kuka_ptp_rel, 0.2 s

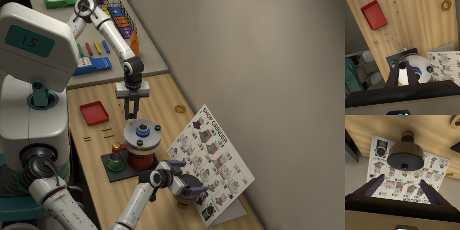R joints 60 55 -70 115 -147 46 -130, 603 -155 174, 78 34 -53, -40 92 1, 128. L joints 137 30 -127 112 -54 69 152, 396 138 238, 0 0 -100, 100 0 0, 23. Torso joints 311. Base. Camera 171 -1042 1434, 23 68 -70, 97 -21 12

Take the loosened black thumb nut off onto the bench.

L: PTP_REL {A1 -0.76, A2 6.69, A3 1.20, A4 2.11, A5 -3.62, A6 3.92, A7 -18.35}
L: GRIP(0.0)
